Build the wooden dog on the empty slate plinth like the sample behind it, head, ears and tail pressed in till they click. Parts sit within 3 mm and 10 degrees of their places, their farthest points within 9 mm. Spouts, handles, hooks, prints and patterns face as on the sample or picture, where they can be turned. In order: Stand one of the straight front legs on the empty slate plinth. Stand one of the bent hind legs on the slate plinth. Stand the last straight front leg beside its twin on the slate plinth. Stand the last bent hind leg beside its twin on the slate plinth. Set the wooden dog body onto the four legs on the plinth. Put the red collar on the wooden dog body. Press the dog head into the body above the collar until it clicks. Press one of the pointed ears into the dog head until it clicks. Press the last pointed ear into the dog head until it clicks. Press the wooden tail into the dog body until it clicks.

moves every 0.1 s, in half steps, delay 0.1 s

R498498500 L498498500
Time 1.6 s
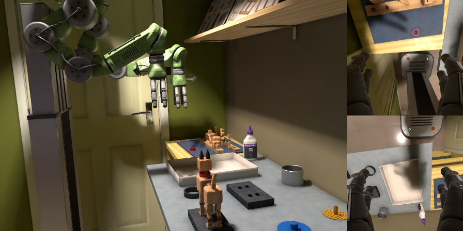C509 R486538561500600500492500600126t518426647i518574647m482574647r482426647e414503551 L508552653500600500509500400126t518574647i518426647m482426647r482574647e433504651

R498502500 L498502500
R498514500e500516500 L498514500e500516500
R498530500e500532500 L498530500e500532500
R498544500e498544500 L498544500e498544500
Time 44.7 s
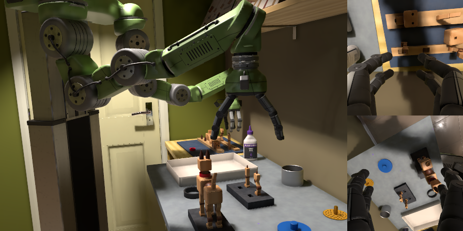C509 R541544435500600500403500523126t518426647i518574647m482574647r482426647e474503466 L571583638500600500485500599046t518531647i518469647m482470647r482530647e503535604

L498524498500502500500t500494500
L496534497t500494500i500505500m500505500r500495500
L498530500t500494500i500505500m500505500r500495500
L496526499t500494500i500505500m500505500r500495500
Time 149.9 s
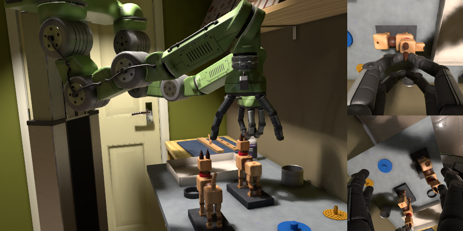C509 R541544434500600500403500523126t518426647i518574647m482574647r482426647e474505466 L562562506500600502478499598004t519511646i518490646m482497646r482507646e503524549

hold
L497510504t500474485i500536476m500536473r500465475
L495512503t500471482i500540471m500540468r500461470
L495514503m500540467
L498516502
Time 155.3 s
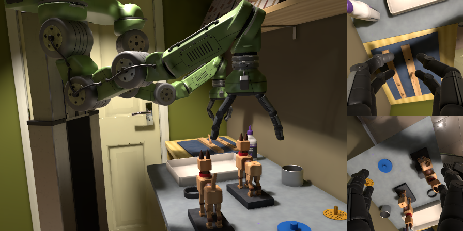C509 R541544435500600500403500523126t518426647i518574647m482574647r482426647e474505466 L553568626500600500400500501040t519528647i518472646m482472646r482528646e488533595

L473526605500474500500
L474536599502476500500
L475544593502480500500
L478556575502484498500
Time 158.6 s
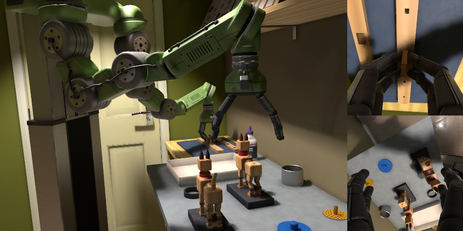C509 R541544435500600500403500523126t518426647i518574647m482574647r482426647e475505466 L544601660500600500403500475008t518512647i518487647m482491647r482511646e488551608

Lm500504500r500495500
Lr500495500
Li500501500m500501500r500497500
Lt501487495i500518493m500517491r500484492
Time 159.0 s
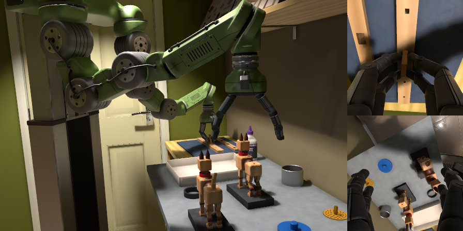C509 R541544435500600500403500523126t518426647i518574647m482574647r482426647e475505466 L544601660500600500403500475009t518512647i518486647m482494647r482508647e488551608

Lt501476487i500533481m500533478r500469479
Lt500469480i500542470m500542466r500460468
Li500540471
Lm500540468r500461470
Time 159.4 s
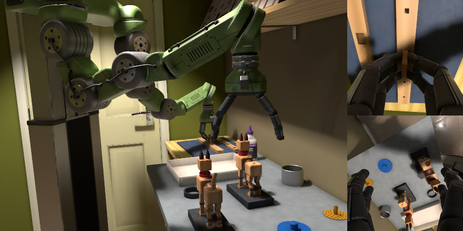C509 R541544435500600500403500523126t518426647i518574647m482574647r482426647e475505466 L544601660500600500403500475003t518509646i518490646m482496646r482506645e488551608

Li500540471
Lt500471482
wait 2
L498480498
L499460494500502500500
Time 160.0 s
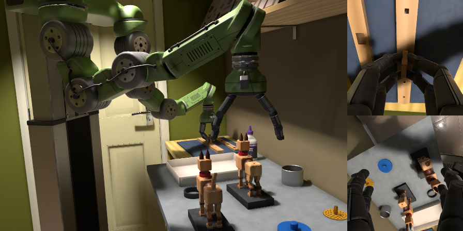C509 R541544435500600500403500523126t518426647i518574647m482574647r482426647e475505466 L544601660500600500403500475002t518508646i518490646m482496646r482506645e488551608

L502444476500508500500
L507440452500516500500
L514442425500526500500
L520448404498534502500
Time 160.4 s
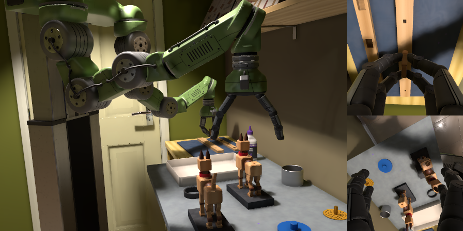C509 R541544435500600500403500523126t518426647i518574647m482574647r482426647e475505466 L545591656500600500402500480002t518508646i518490646m482496646r482506645e488549607

L520458392498540502500
L520464390498544502500
L521468388498548502500
L521472388496552501500
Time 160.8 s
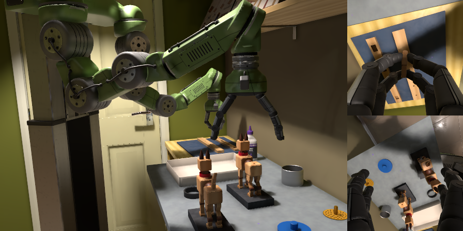C509 R541544435500600500403500523126t518426647i518574647m482574647r482426647e475505466 L549582635500600500400500507002t518508646i518490646m482496646r482506645e487545598

L521474386496556499500
L521474386496560499500
L521476386496562499500
L519476388496564499500
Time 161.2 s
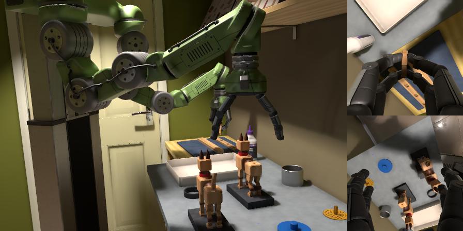C509 R541544435500600500403500523126t518426647i518574647m482574647r482426647e475505466 L554577612499600499410500545002t518508646i518490646m482496646r482506645e486541590

L519476388496564499500
L519474388496566499500
L519474388496568499500
L519474388496568499500
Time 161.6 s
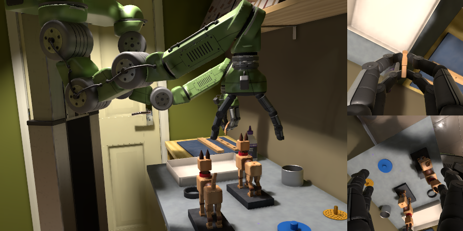C509 R541544435500600500403500523126t518426647i518574647m482574647r482426647e475505466 L559572589499600498440501580002t518508646i518490646m482496646r482506645e487536584

L519474388494568499500
L517474387494568497500
L517474387494568497500
L515474387494568497500
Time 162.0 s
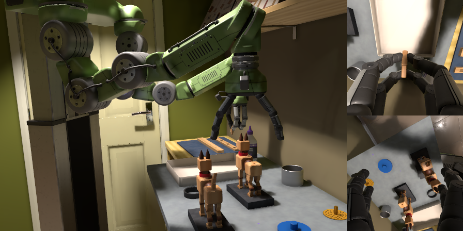C509 R541544435500600500403500523126t518426647i518574647m482574647r482426647e475505466 L563567565498600496484503599002t518508646i518490646m482496646r482506645e492530578

L514474389494568497500
L514474389495566495500
L512474388495564495500
L510474388494562497500
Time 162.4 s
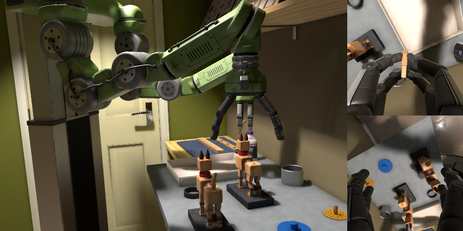C509 R541544434500600500403500523126t518426647i518574647m482574647r482426647e474505466 L566562542497600495532506594002t518508646i518490646m482496646r482506645e499525569

L511474386494562497500
L509474388495558495500
L507476387495554495500
L505480387495552495500
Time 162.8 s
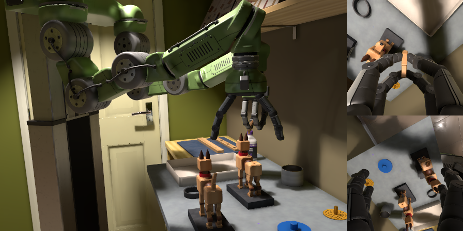C509 R541544434500600500403500523126t518426647i518574647m482574647r482426647e474505466 L568557518496600494570507571002t518508646i518490646m482496646r482506645e506518557

L499488386495550495500
L492500389495546495500
L482514401497538495500
L472530420496530497500
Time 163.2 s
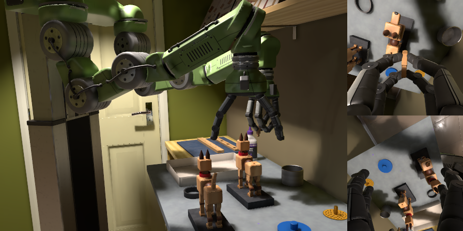C509 R541544434500600500403500523126t518426647i518574647m482574647r482426647e474505466 L568555494496600493591507542002t518508646i518490646m482496646r482506645e511513544

L464550453496522497500
L465562481496514497500
L476560500498508500500
L489546504498504500500
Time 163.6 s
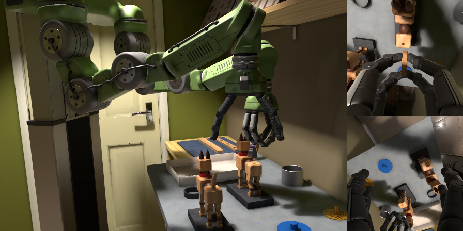C509 R541545434500600500403500523126t518426647i518574647m482574647r482426647e474505466 L562564482496600493597506525002t518508646i518490646m482496646r482506645e508517538

L497526504
hold
Le497462506
L497498504
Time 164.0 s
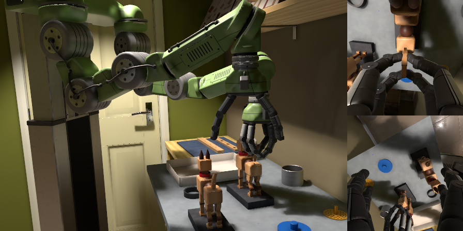C509 R541544434500600500403500523126t518426647i518574647m482574647r482426647e474505466 L561571482496600492597506523002t518508646i518490646m482496646r482506645e507522539

hold
L497502504500500498500
L495506503503502496500
L495508503
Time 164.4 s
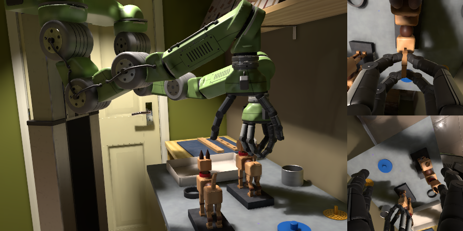C509 R541544434500600500403500523126t518426647i518574647m482574647r482426647e474505466 L561571482496600492597505523002t518508646i518490646m482496646r482506645e507522539

L498504502
L500506502t500472482i501541470
L500508502
L497510504
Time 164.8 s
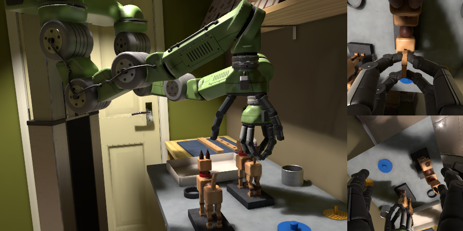C509 R541544434500600500403500523126t518426647i518574647m482574647r482426647e474505466 L561572482497600493597504523002t518508646i518490646m482496646r482506645e506523539

L497514504
L497518504
L500500502
hold
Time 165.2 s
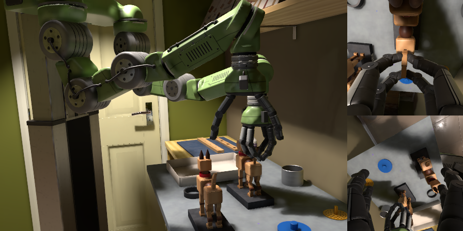C509 R541544434500600500403500523126t518426647i518574647m482574647r482426647e474505466 L561573482498600493597504523002t518508645i518490645m482496646r482506645e506523539

L500500502
hold
hold
hold
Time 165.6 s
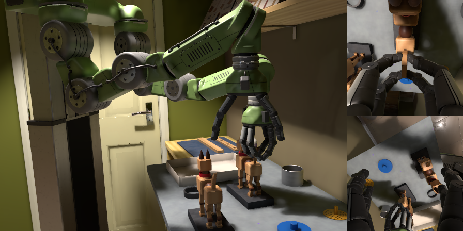C509 R541545434500600500403500523126t518426647i518574647m482574647r482426647e474505466 L561573482497600493597504523002t518508645i518490645m482496646r482506645e506523539

L497498504
L497496506
hold
hold
